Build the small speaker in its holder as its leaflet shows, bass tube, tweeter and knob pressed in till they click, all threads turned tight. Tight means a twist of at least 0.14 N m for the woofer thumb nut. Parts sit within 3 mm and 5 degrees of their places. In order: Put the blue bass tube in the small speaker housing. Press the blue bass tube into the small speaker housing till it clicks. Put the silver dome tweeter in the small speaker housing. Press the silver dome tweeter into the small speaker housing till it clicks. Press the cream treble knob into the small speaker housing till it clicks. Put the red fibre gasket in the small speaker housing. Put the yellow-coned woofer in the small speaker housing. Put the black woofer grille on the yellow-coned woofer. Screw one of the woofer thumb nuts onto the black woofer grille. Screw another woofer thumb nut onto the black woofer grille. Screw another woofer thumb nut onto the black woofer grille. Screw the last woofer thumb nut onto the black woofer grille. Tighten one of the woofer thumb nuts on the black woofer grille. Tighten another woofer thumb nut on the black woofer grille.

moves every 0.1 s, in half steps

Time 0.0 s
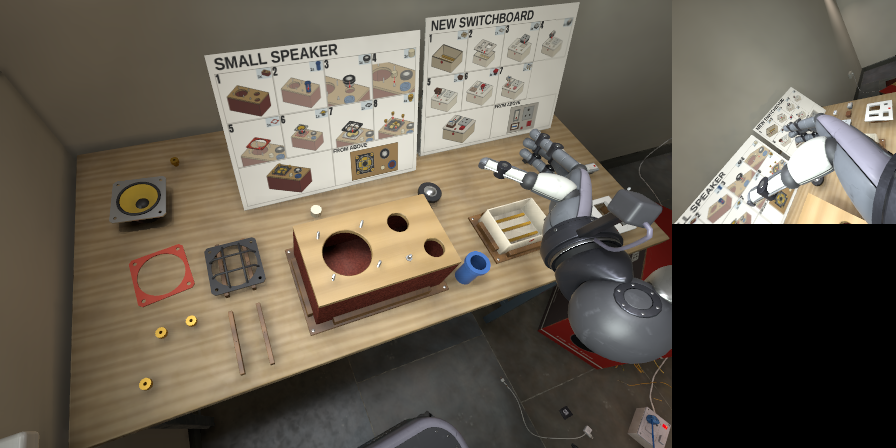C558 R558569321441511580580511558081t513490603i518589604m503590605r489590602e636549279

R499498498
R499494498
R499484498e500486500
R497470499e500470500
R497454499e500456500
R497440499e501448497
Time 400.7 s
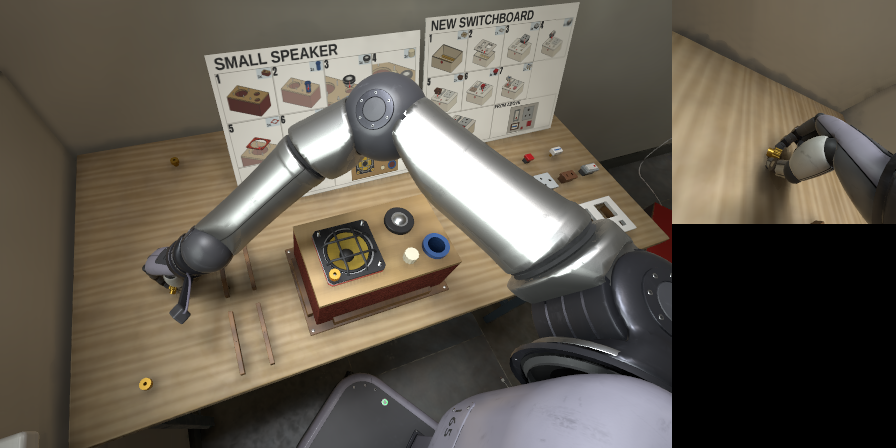C558 R440652306497600493406500534006t513526604i513551605m506538553r491536547e519561321

R499498492534500488500
R498498494532500488500
R497498492532500488500
R500498494532500488500
R499498492532500488500
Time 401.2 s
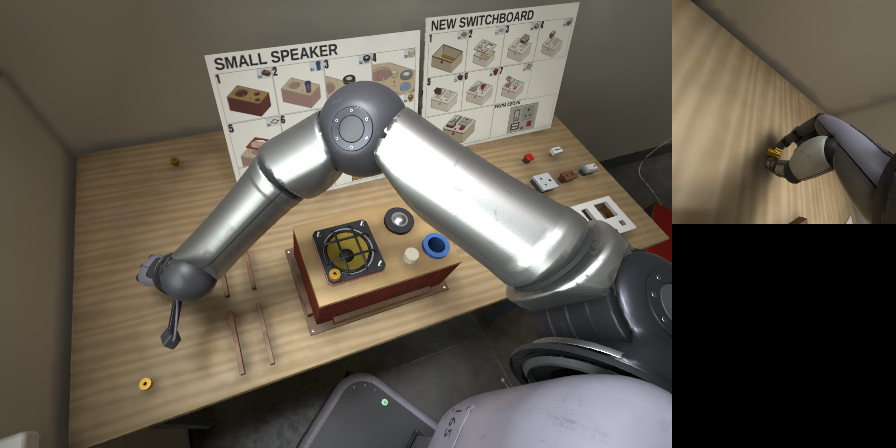C558 R440652306506599516406500534006t513526604i513551605m506538553r491536547e512559313

R499498492534500488500
R499500492534500488500e474506458
R499500492534500488500
R500500494532500488500
R500500494532500488500
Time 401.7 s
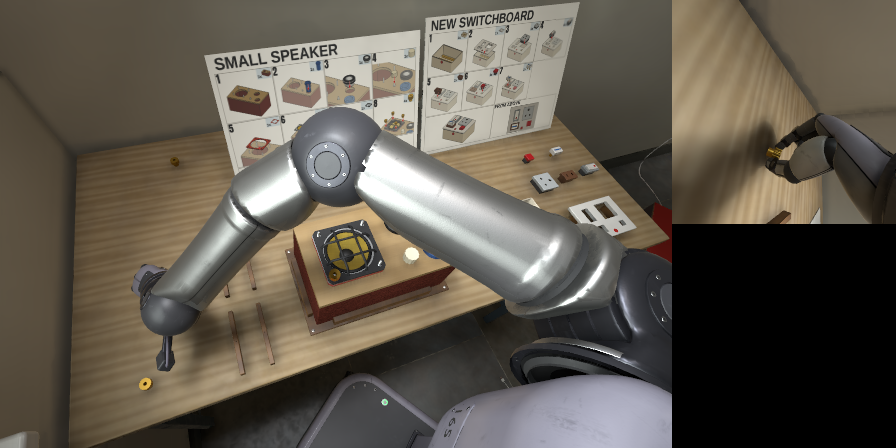C558 R440652306514591538406500534006t513526604i513551605m506538553r491536547e506560304

R498500494532500488500t502511497
R500500494532500488500
R497500492532500488500
R499500492534500488500e484532463
R500502494534500488500e487542471
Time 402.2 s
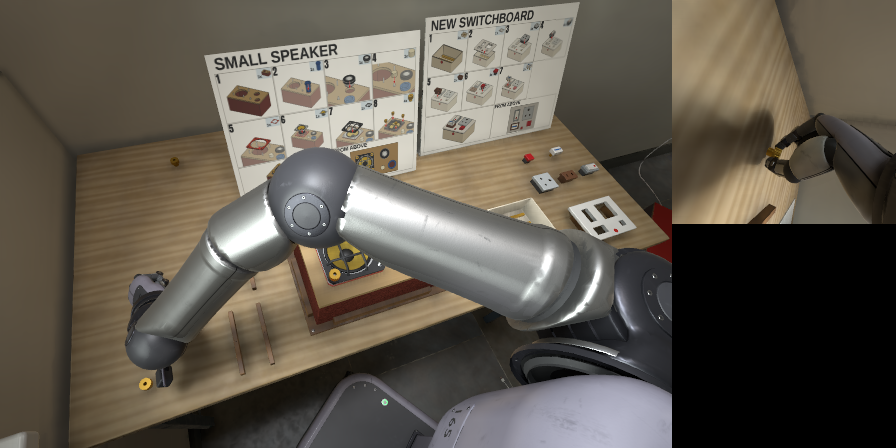C558 R440652305521579558406500534006t514526604i513551605m506538553r491536547e502564295

R501502496532500488500e490544478
R501504497523500492500
R501504497e499528498
R501504497
hold
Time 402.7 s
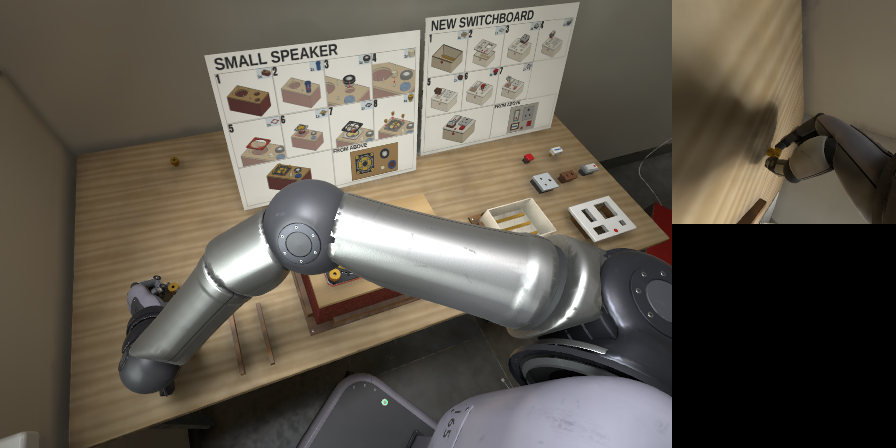C558 R440653305525568569406500534006t514526604i513551605m506538553r491536547e501570293

hold
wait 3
R500500500
hold
hold
hold
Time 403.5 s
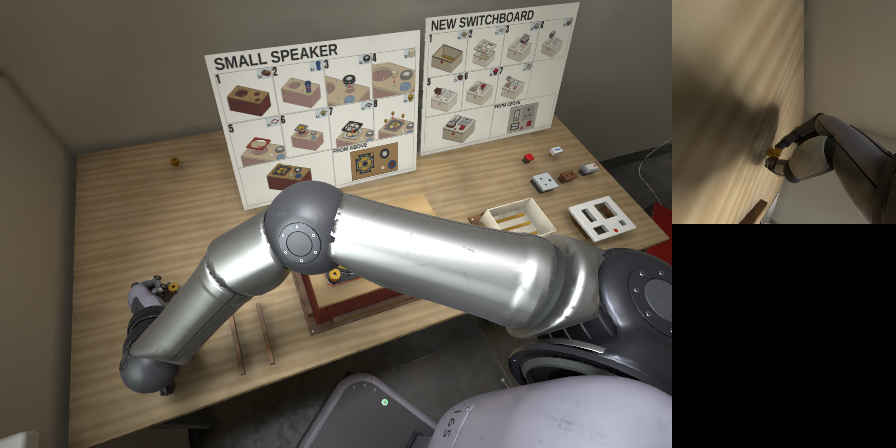C558 R440653305525568569406500534006t514526604i513551605m506538553r491536547e501571293

Rt501508498i501492498
Rt500503499i500497499
Rt500499500i500501500
Rt500498500i500502500
Rt500497500i500503500
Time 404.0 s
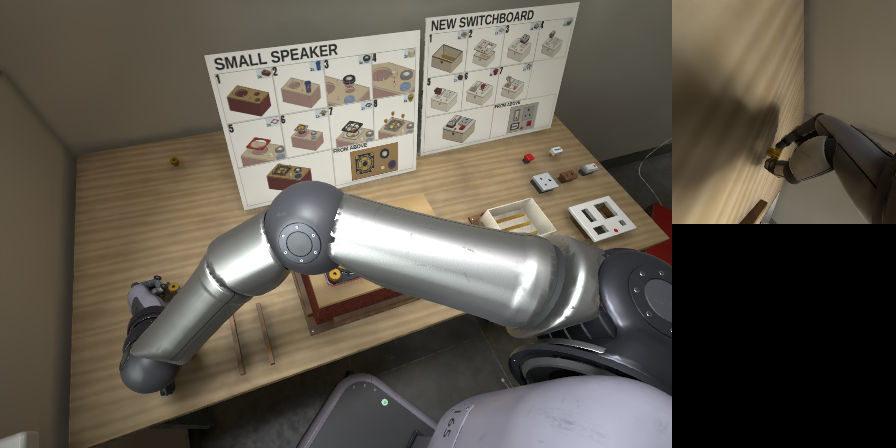C558 R440653305525568569406500534009t514524604i513553606m506538553r491536547e501571293

Rt500496500i500504500
Rt500494500i500507500m500498503r500499504
Rm500500505r501497505
Rt500497500m500500505r500498506
Rt499499500m499500505r500499505
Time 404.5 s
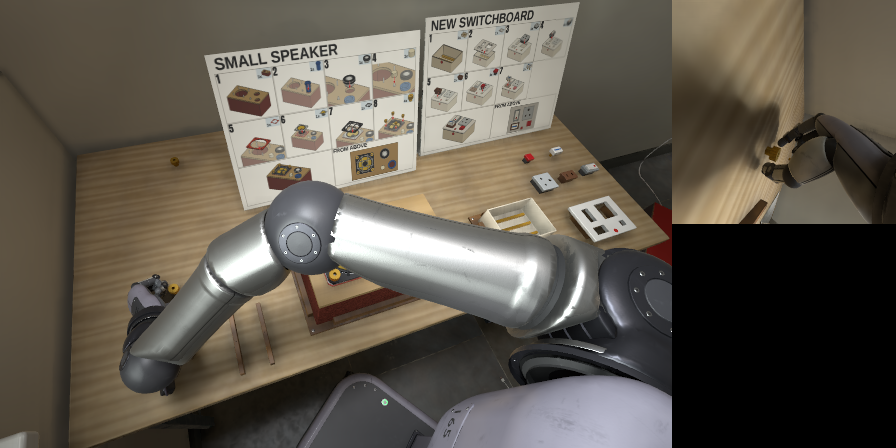C558 R440653305525568569406500534018t513518604i513560605m506537558r491534552e501571293

Rt499499500m499499504
Rm500499504r500500502
Rm500500502
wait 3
R502488499495500504500
R502478499489500506500
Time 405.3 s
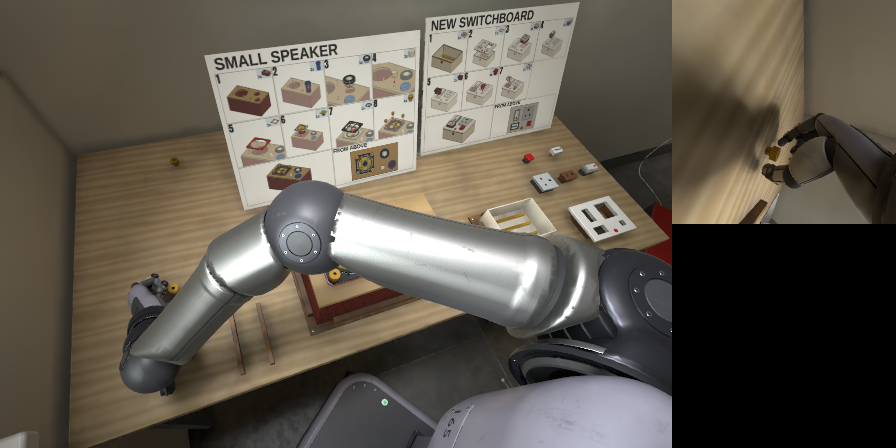C558 R440653305524569568406500534019t513518604i513561606m505537562r491534555e501571293

R503474501477500508500
R503478503468500512500
R503482503461500514500
R501484504457500516500
R501486504455500517500
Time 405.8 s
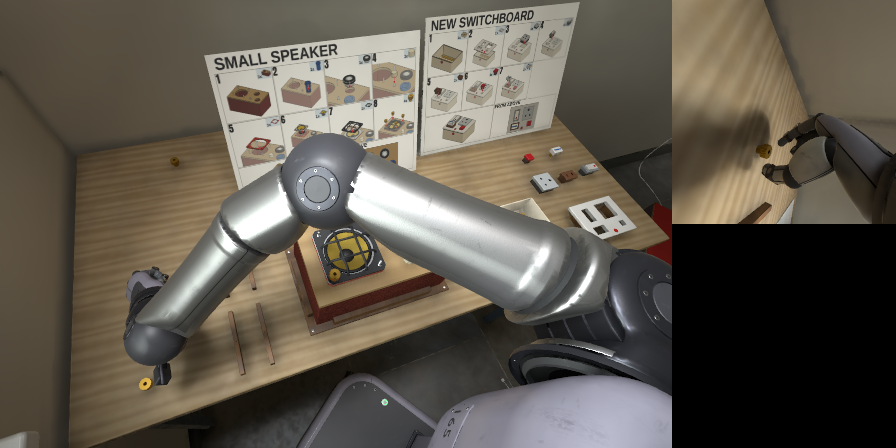C558 R440649305518584552406499534019t513518604i513561606m505537562r491534555e505563303

R503486503453500517500
R504486505453500517500
R504486505453500517500
R504488505455500517500
R504488505455500517500
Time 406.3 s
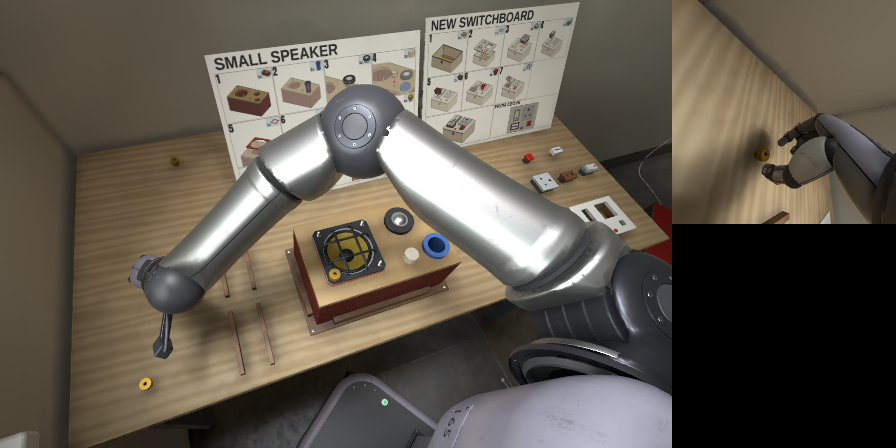C558 R440648306508597522406500534019t513518604i513561606m505537562r491534555e514560316

R503488503455500517500
R503488503455500517500e549512552
R504490505455500517500e548518549
R502490506455500517500e548518544
R502490506455500517500e543518537
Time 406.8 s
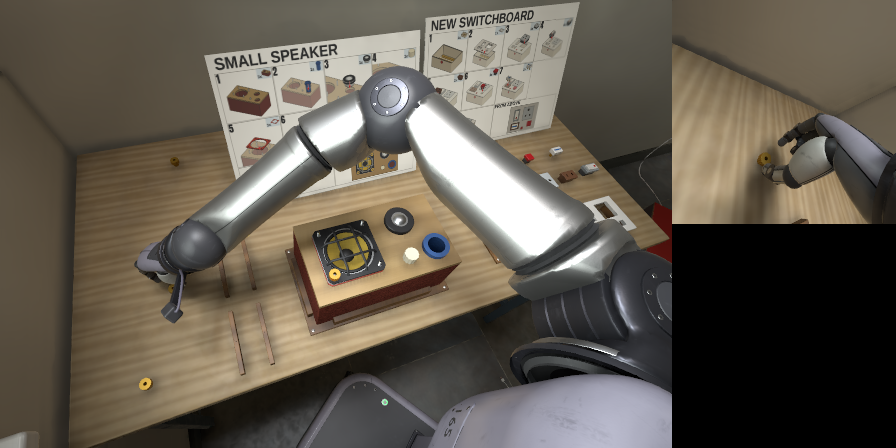C558 R440646306496599490406500534019t513518604i513561606m505537562r491534555e523562326

R502490506457500516500e540520532
R503492503464500513500
R503494503472500510500
R501496502481500507500
hold
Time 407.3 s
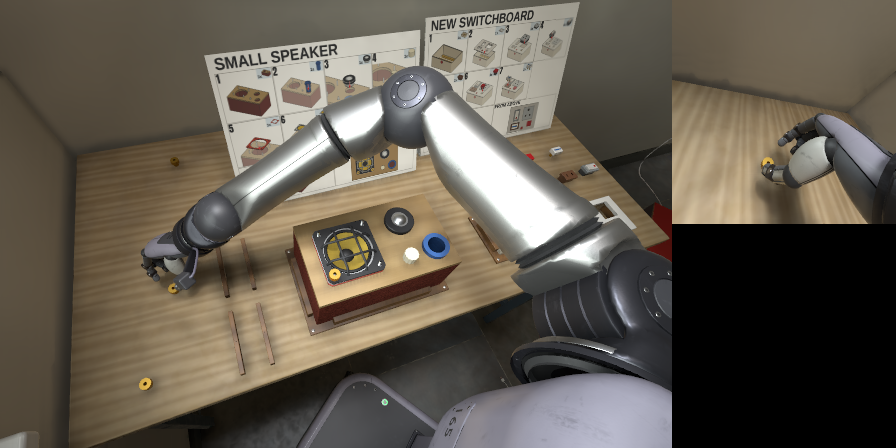C558 R440644306488593466406500534019t513518604i513561606m505537562r491534555e529565331

R499498498
R501498497
hold
hold
Re493484494
Re478462480
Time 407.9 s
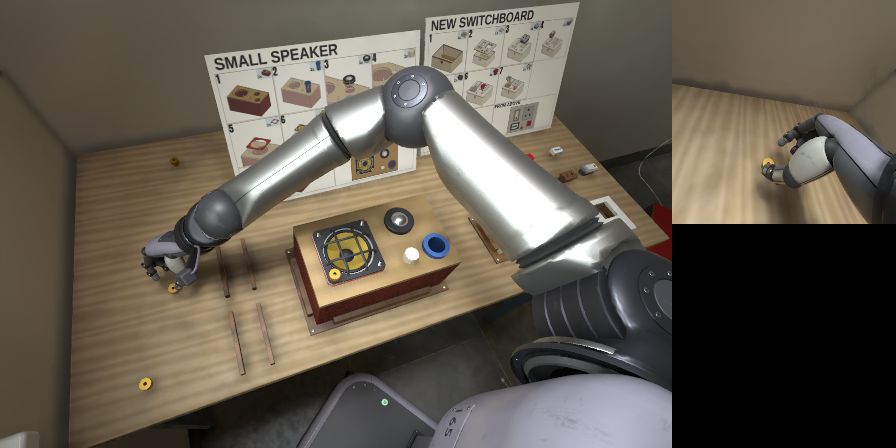C558 R440644306488593464406500534019t513518604i513561606m505537562r491534555e529564331

Re467448469
Re466448466
Re471456468
Re474466471
Re478476476
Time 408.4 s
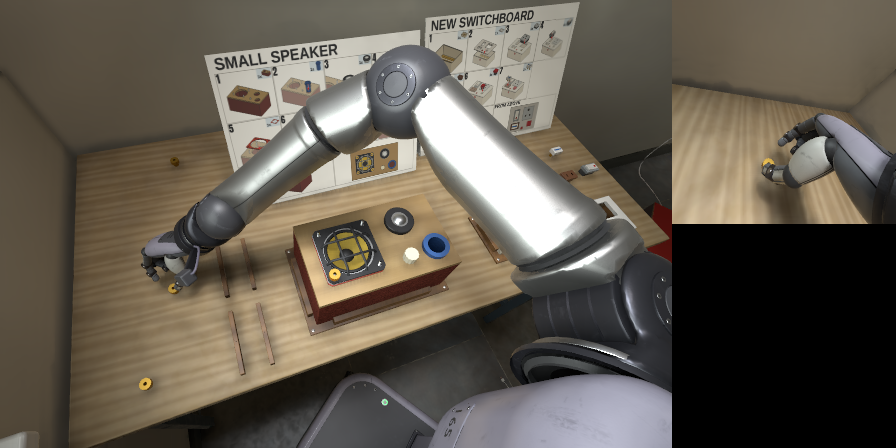C558 R440644306487593464406500534019t513518604i513561606m505537562r491534555e523555325

Re484480480
hold
Re489490487
hold
Re491488486
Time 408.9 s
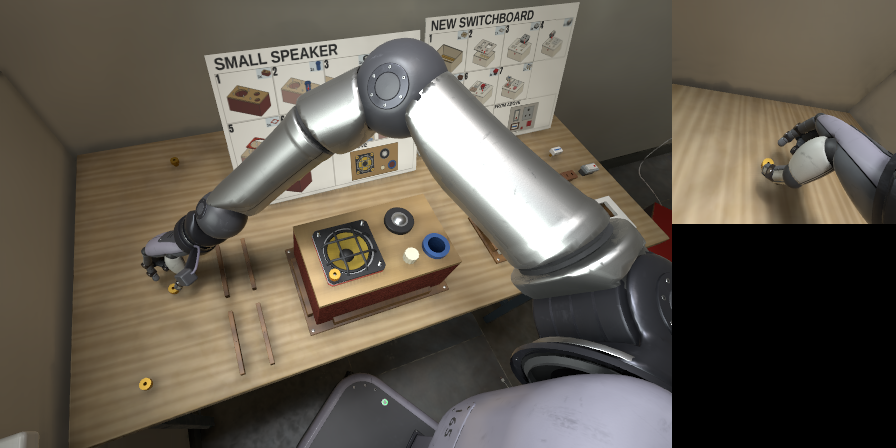C558 R440644306488593464406500534019t513518604i513561606m505537562r491534555e521552322

hold
hold
Re493496492
hold
hold
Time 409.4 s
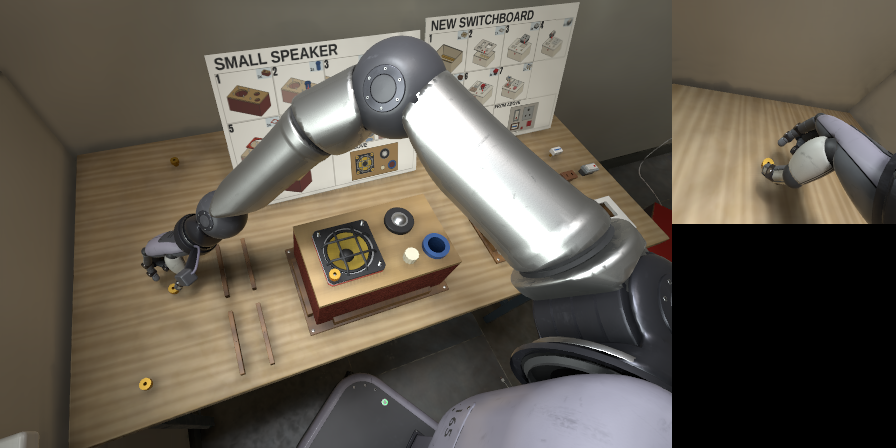C558 R440644306488593464406500534019t513518604i513561606m505537562r491534555e520551320

hold
hold
hold
hold
R501498497504492501500
R501498497509484501500
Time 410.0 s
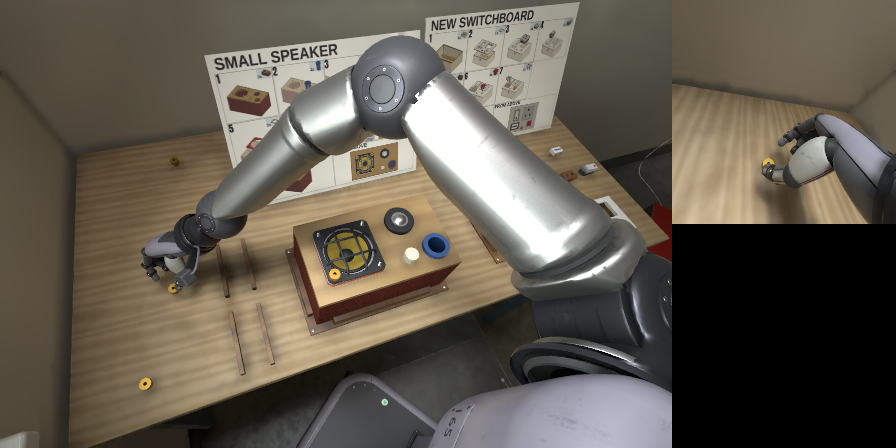C558 R440644306488593465406500533019t513518604i513561606m505537562r491534555e520551320

R501498497515472501500
R499498496520464501500
R499498496522458501500
R501498496522456503500
R501498496522454503500
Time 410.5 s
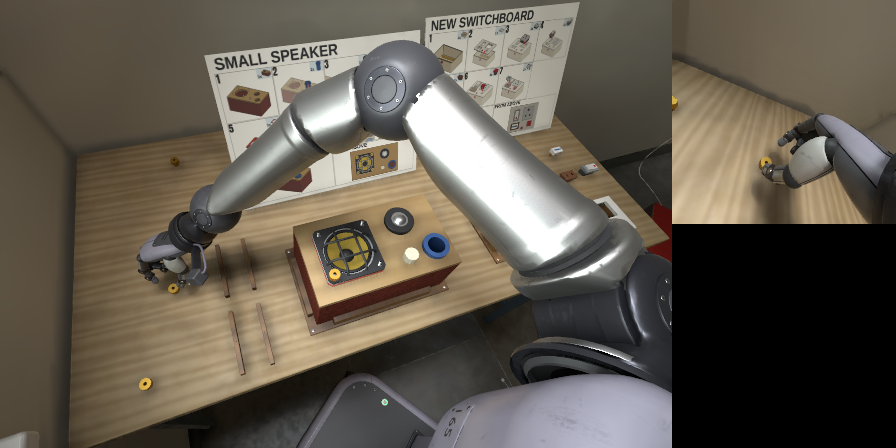C558 R440644306495597475400497509019t513518604i513561606m505537562r491534555e520553321

R501498496524454502500
R501498496523454500500
R501498496523456500500
R502500495523456500500
R501498496522458501500
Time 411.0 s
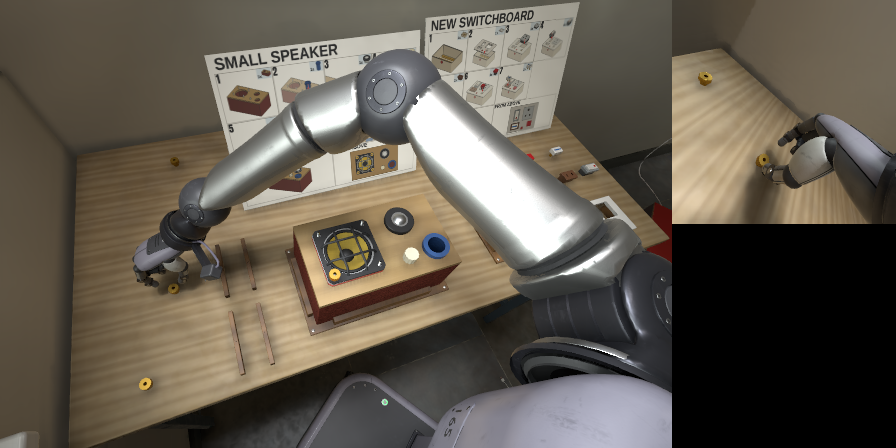C558 R440644306500600490403497476019t513518604i513561606m505537562r491534555e521556323

R501498497518464502500
R501498497513472502500
R503500497509482501500
hold
hold
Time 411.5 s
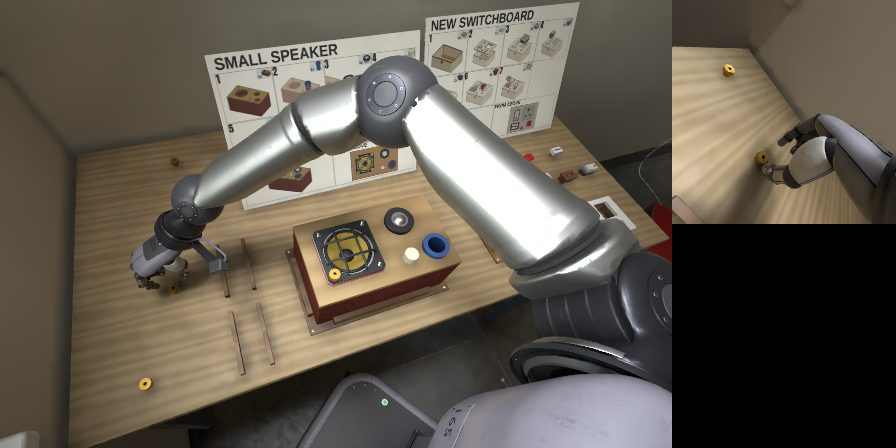C558 R441644306500600499409499458019t513518604i513561606m505537562r491534555e521558323

hold
R499498498
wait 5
R499518496502498499500
R496538495
R496548495
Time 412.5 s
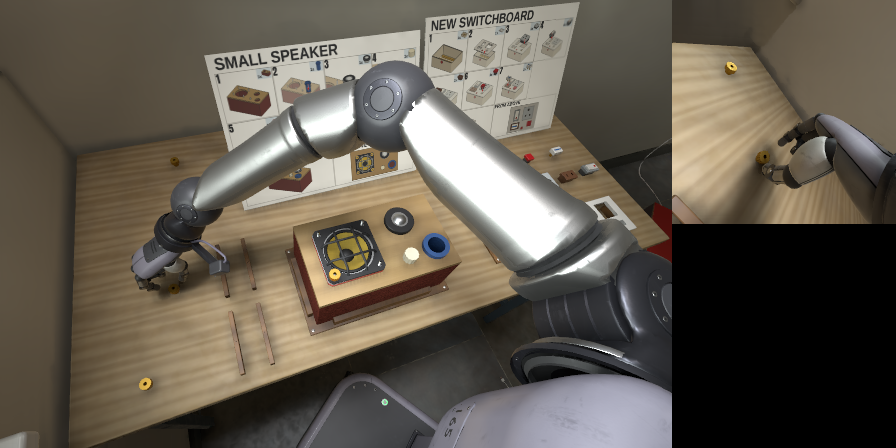C558 R440647306500600500410500457019t513518604i513561606m505537562r491534555e520560323

R497544497
R499528498
hold
hold
hold
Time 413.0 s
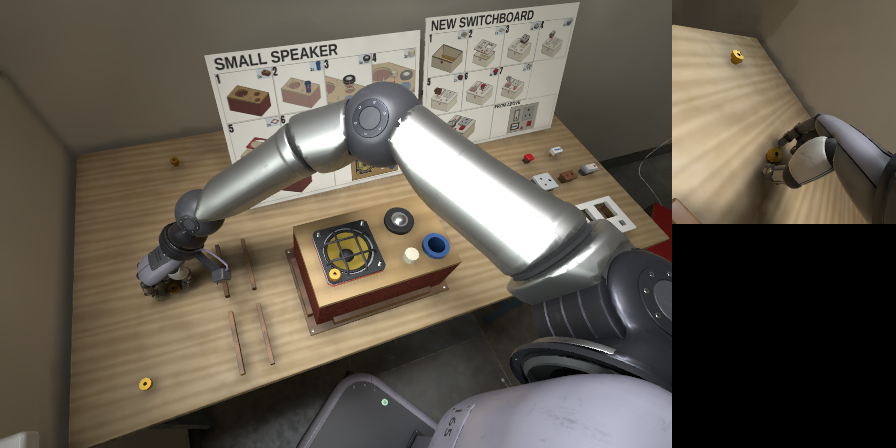C558 R440653306500600500410500457019t513518604i513561606m505537562r491534555e519565322

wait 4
Rt500504500i499495500
hold
Rt500504500i500494500
Rt500504500i501494500
hold
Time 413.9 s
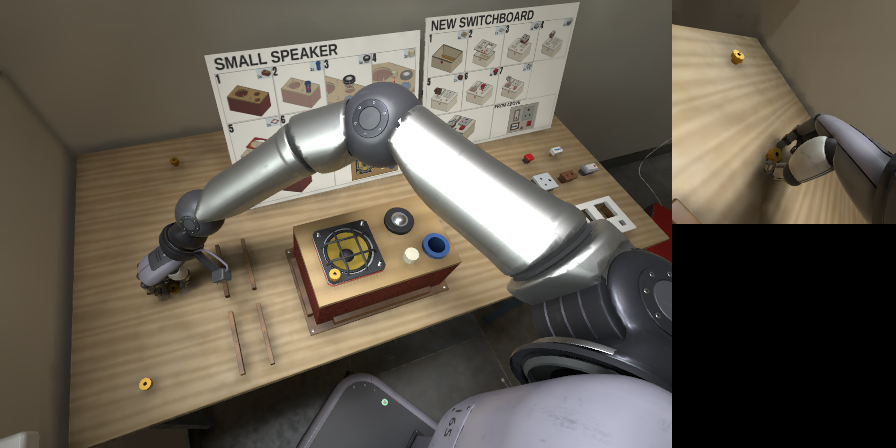C558 R440653306500600500410500457011t513522604i513555606m505537562r491534555e519565322

Rt500504500
hold
Rt500501500i500496499
Rt501504499i501492498m500500499r500500499
Rt501509497i502488496m500500497r500500497
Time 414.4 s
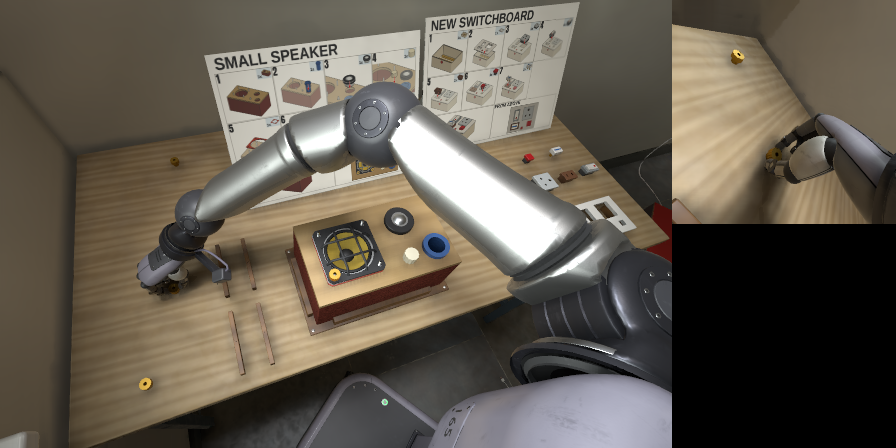C558 R440653306500600500410500457008t513524605i513551605m505537562r491534555e519564322

Rt501511497
Rt500512497i501489497m500500497
Rm500500497r500500498
Ri501489496r500500498
Rt501509497i502490496m500500497r500500498
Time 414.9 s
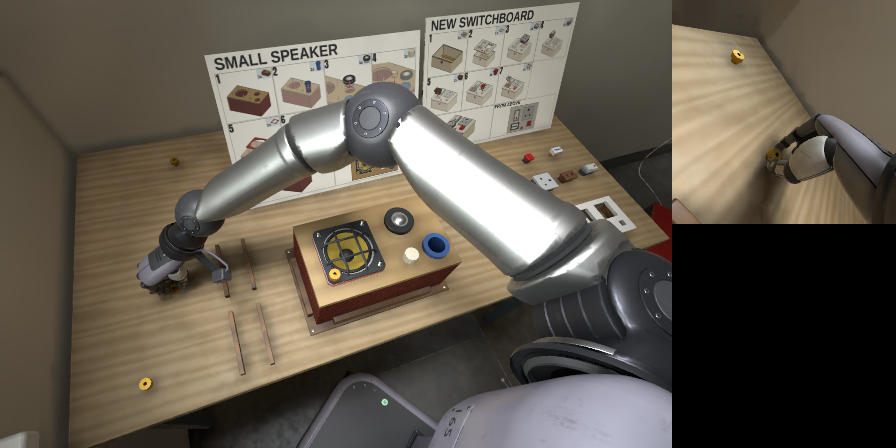C558 R440653306500600500410500457006t512525604i513550606m505537557r491534551e519564322

Rt501506498i501492497r500501498
R501496497t501504499i501495499m500500498
R501486497t501509498i501492498
R499470498t501511497i502490497m500501498r500501499
R499442498500498500500r500501498
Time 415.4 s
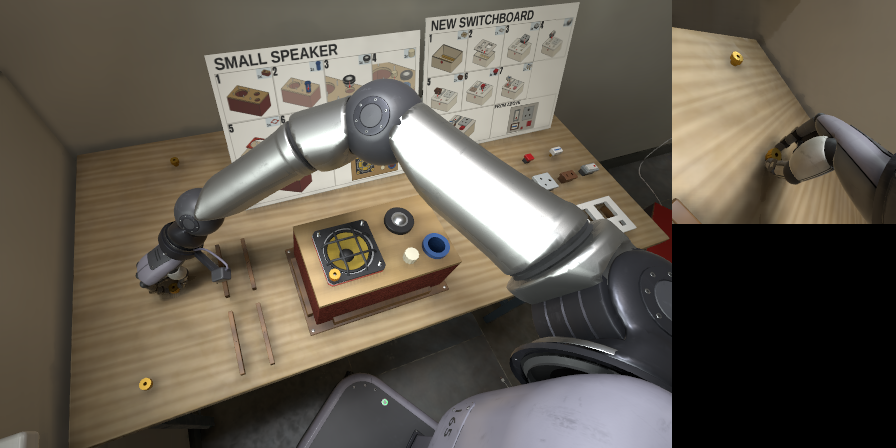C558 R440651306500600500410500457007t513525604i513550606m505537554r491535549e519563322

R499416498t500509498
R501390497500494500500t500508498i501492497e524432506
R501374497500492500500t500507499e530428506
R504364499500492500500t500506499i500494498m500500501r500500501e534426505
R507362502500492500500t501509498i501493498e536430504
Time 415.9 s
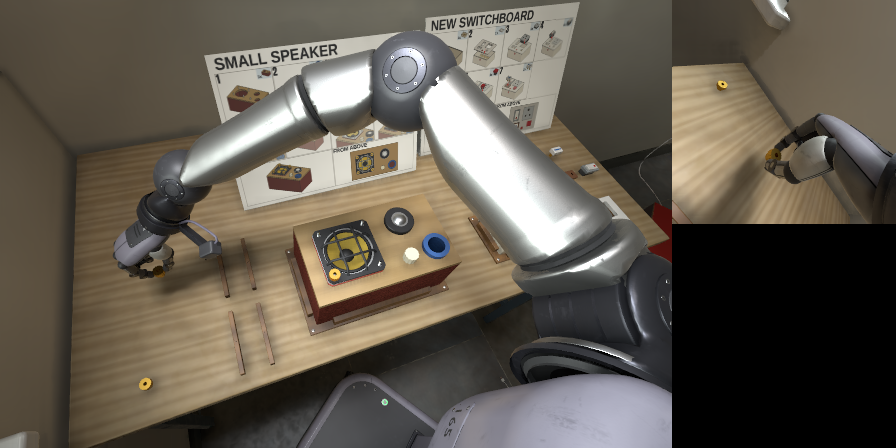C558 R440630306500600500412500453008t512524605i513550605m505538554r491536547e524550323

R521366510500492500500t501508498e548434508
R539376520499490498500t501507498i501494498e561442516
R566398535499490498500t501505499i501495499m500499501r500500501e581452528
R588422549500490500500t500504499i500496499m500499502r500499502e597464537
R607452559500490500500i500495499m500499502e608480544
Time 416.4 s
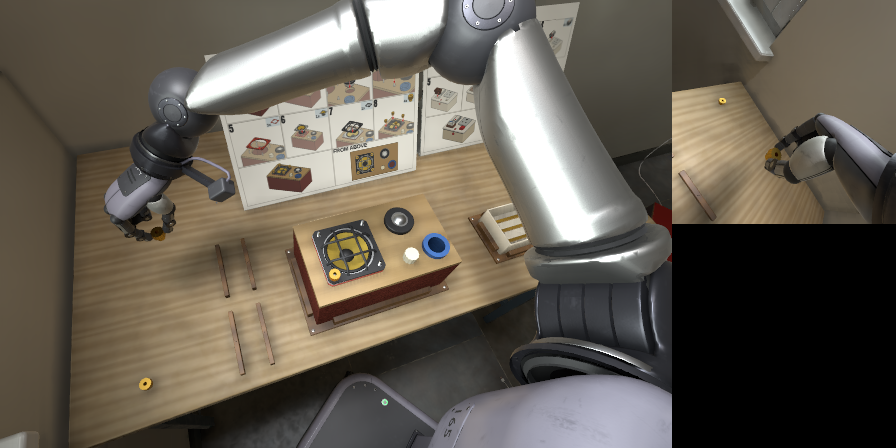C558 R449607311500600500415500448007t513524604i514551606m505537555r491536549e537538328

R615476564500490500500t500503499i500495499m500500502r500499502e614496543
R618492567499490498500i500496499m500500502e615510541
R620498567499490498500t500503500m500500502r500500502e616518536
R620500567501490497500t500502500i500497499m500500502e615526530
R620500567502490499500m500500502r500500502e615530522
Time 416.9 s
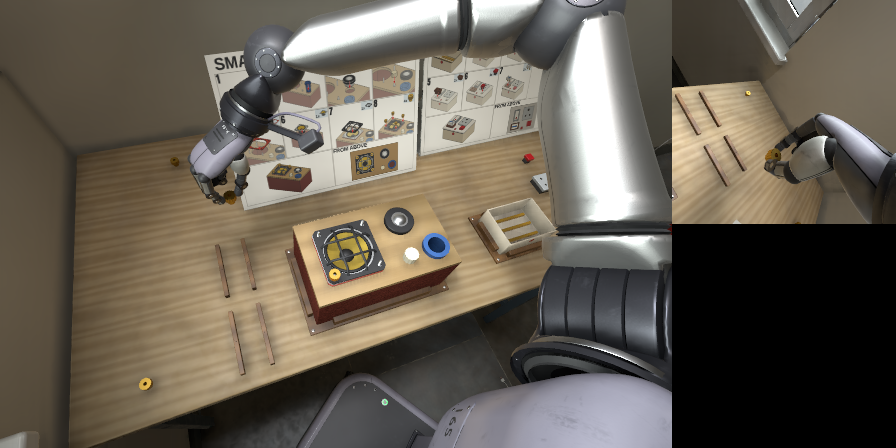C558 R473603325500600500418500442008t512523605i513550606m505537558r491535552e561539336

R620502567500492500500i500498499m500500502e614538516
R620502567499492498500e610544509
R618502566499492498500r500499501
R611502564501490497500m500500501
R594500553t500504499
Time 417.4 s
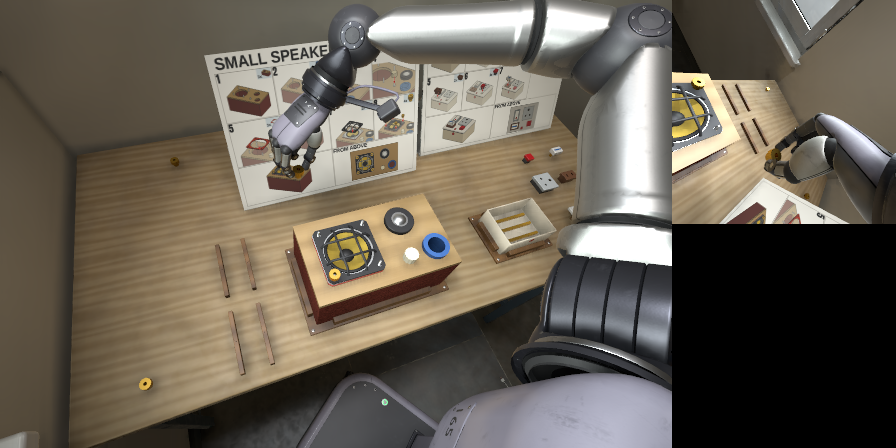C558 R497603340499600500422500437008t512523605i513551606m505537560r491534554e584548338

R575502541499494498500t501505498i501496499m500500499
R546502526t501506499i501495499r500501499
Rt501508498i501492498m500500498r500501498
R508500504t501511497i502488496m500500497r500500498
Rt501510497i502489496r500500498
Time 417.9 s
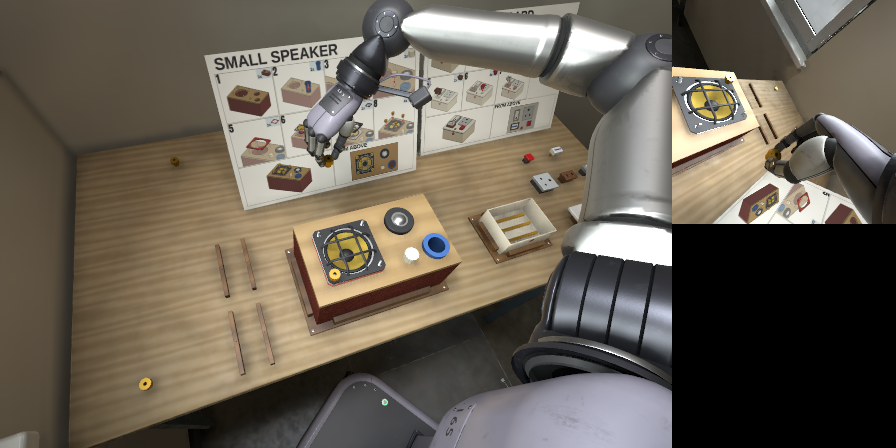C558 R506604345500600500424500435006t513525604i513550606m505537558r491534552e591553337

Rt500507498i501492498m500500497r500500498
Rt500506499i500494499r500500498
Rr500501498 B496501500
Rt500505499i501494498 B484503501
Rt500504499i501495498m500500501 B468505502
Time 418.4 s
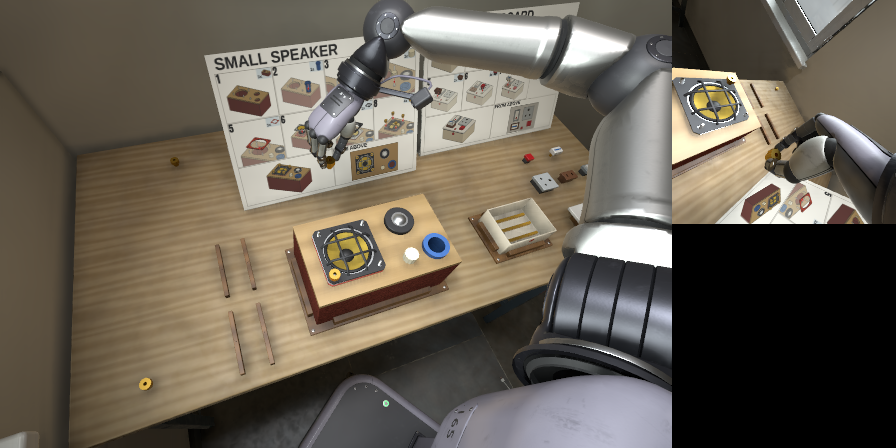C558 R507604344501600499424500435007t513524605i513550606m506537556r491535549e593553335

Rt500503499i501496499r500500501 B457507502
Ri500497499m500500502r500499502 B455508502
Rt500503499m500500502r500499503 B461507502
Ri500497499m500500502 B474504501
Ri500498499m500500502r500500502
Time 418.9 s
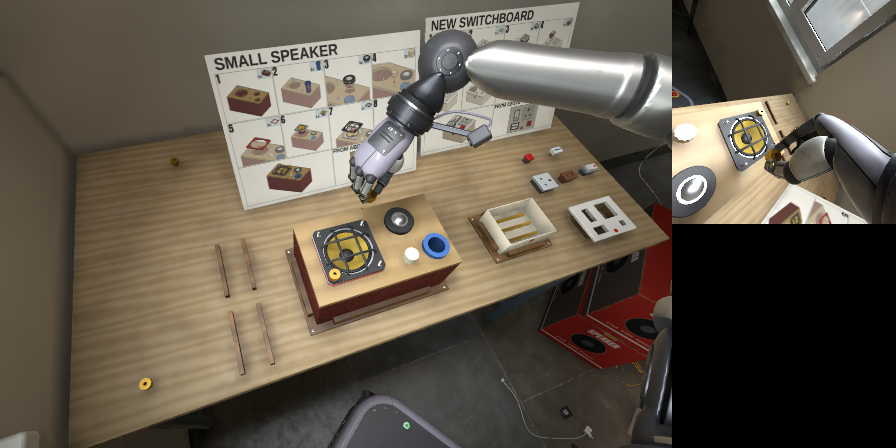C558 R524603327500600500424500435008t513524604i513550606m506537558r491534552e607553321

Rt500505499i501496499
Rt500507498i501493498r501500500
Rt501511497i502489496m500500498r500500498
Rt501511497i502489496
Rt501511497i502489496m500500497r500500498
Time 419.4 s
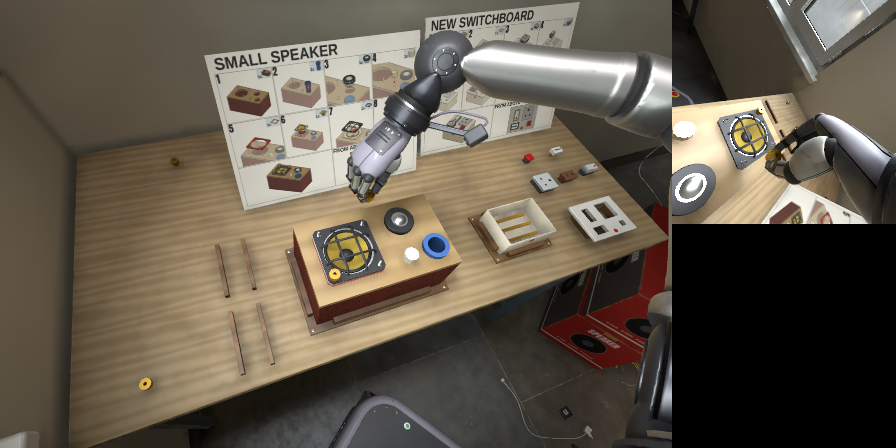C558 R523604328500600500424500435006t513525604i513550605m506537558r492534551e607553321

Rt501512497i502489496m500500497r500500498
hold
Rm500500498r500501498
hold
Rt501511497i501490497m500501498r500501498
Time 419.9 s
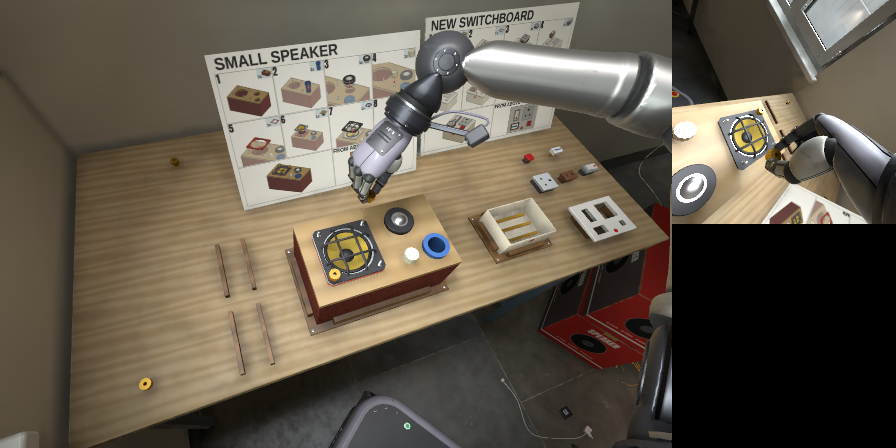C558 R523604328500600500424500435006t512525604i514550605m506537554r492535548e607553321

Rt501510497
Rt501509498i500491497r500501499
R499506498t501507499i500493498
R499528498t501505499i500494498m500500501r500500501
R499550496t501504499i501496499m500499502r500499502
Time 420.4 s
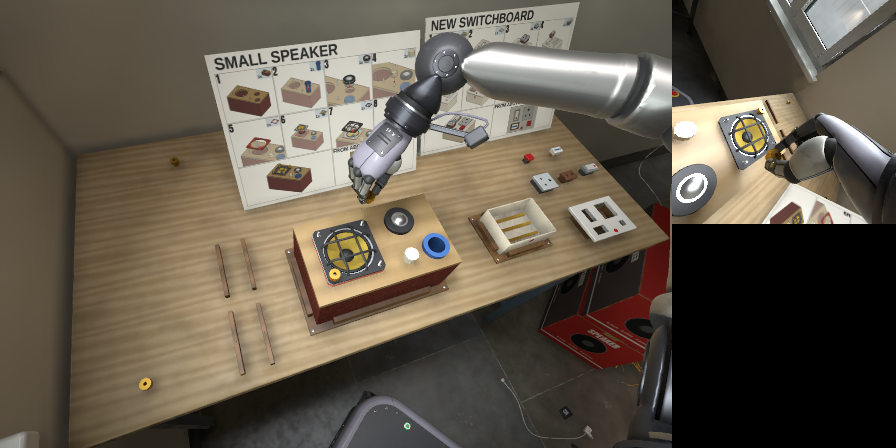C558 R523605328500600500424500435007t513524605i513550606m506538553r492536547e607553321

R499564496m500499503r500499503
R499562496t500503499i500497499m500499503r500499503
R499542498m500500503
Ri500497499m500500503r500499502
Rt500505499i501495499
